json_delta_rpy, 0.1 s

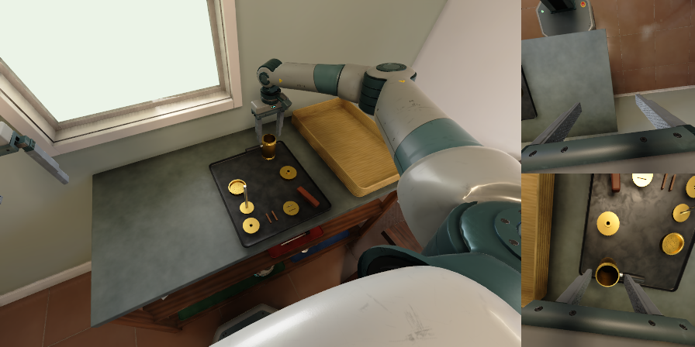R 718 -360 121, 0 0 -100, -3 100 0, 76. L 640 335 288, 0 0 -100, 0 100 0, 128. Base. Head -26 52. Camera 125 -35 731, 56 -27 -79, -44 -90 0

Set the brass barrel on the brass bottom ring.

{"right": {"position": {"x": -0.1, "y": 0.3, "z": -3.8}}}
